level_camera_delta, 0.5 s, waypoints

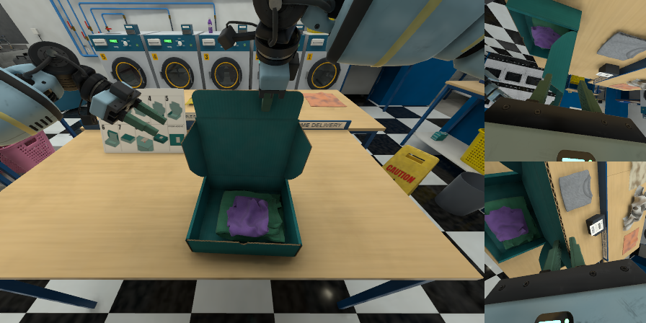R 57 155 386, 1 89 46, 4 -46 89, 17. L -228 217 387, 76 65 -1, 0 1 100, 50. Base. Head 0 42. Camera 516, 0 67 74, 100 0 0

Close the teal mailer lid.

R499510484526500499491 L500500500500500500500 B500500500
